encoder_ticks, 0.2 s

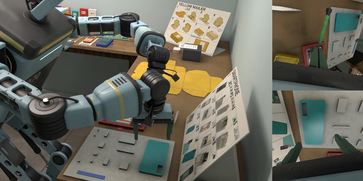R joints 116 29 -78 75 -93 92 -59, 619 -167 83, 1 12 -99, -97 -24 -4, 98. L joints 126 24 -100 83 -67 60 38, 569 20 78, -3 -46 -89, -25 -86 46, 1. Torso joints 346. Base. Camera 728 -940 676, -19 86 -48, 97 24 4
3363,2376,1160,2900,991,3094,1380,98,3485,2323,907,2997,1290,2734,2479,1,346,0,0,2048

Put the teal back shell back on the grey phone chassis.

3361,2341,1124,2833,946,3105,1490,98,3514,2282,863,2951,1297,2755,2714,0,346,0,0,2048
